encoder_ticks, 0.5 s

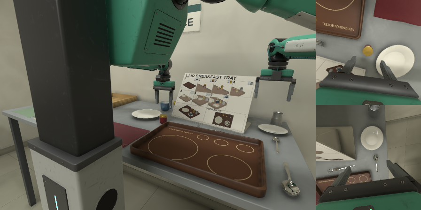R joints 43 62 -48 102 -110 92 -148, 545 -419 187, 0 0 -100, 0 -100 0, 110. L joints 63 31 -91 111 -117 85 -99, 461 79 117, -1 0 -100, 0 100 0, 74. Torso joints 788. Base. Camera -328 -342 335, 84 49 -25, 50 -86 0
2533,2752,1501,3206,794,3098,359,110,2766,2404,1016,3312,720,3012,924,74,788,0,0,2048

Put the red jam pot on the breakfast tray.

2534,2752,1501,3206,794,3098,359,110,2760,2400,1011,3318,713,3012,936,71,788,0,0,2048
